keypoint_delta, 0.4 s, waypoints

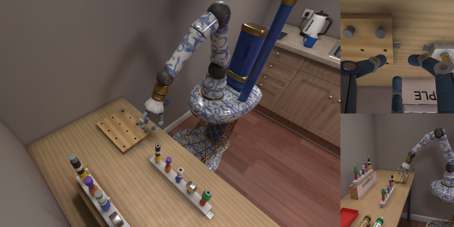R -63 667 572, -28 92 -28, 31 -19 -93, 42, tips 0 -29 146, 25 15 146, -25 14 147. Base. Camera 1587, 5 71 70, 100 -7 0

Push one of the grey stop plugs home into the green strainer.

R486545537498501506499499497t500501500i500500500m501500500 B500500500
